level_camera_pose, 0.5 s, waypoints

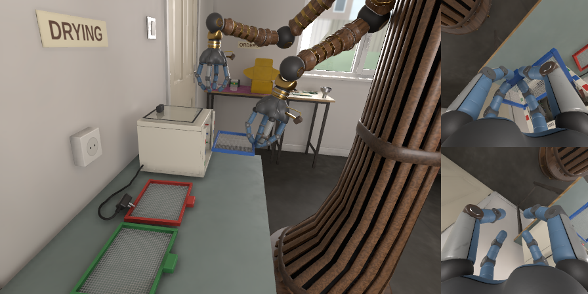R -29 198 1222, 0 100 0, -24 0 -97, 60, tips 0 -39 179, 40 0 179, 0 40 179, -40 0 179. L 165 332 871, -28 96 2, -10 -1 -99, 33, tips 0 26 177, 14 0 176, 0 -27 177, -22 0 177. Base. Camera 450, 2 39 92, 100 -6 0
R493549555500600500476500403060t500500500i500500500m500500500r500500500 L541583468472596502490499401033t500500500i500500500m500500500r500500500 B500500500

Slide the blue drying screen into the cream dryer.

R493549556500600500476500403060 L524583469473596502490500401018t500469479i464502472m508546464r539498469
